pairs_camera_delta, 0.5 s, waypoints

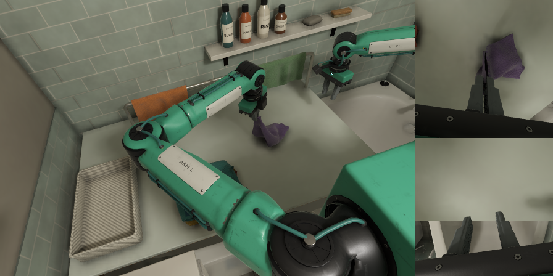R 498 -182 973, 12 65 75, -45 -63 63, 36. L 180 -80 891, 25 53 81, 58 -75 31, 4. Base. Camera 820, -13 -66 -74

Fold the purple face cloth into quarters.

R: position x=+0 y=+0 z=+0 | L: position x=-30 y=+70 z=+7 rotation rx=+1.6 ry=+0.9 rz=-1.1 grip=-4 | base forward=+0 left=+0 turn_left=+0.0
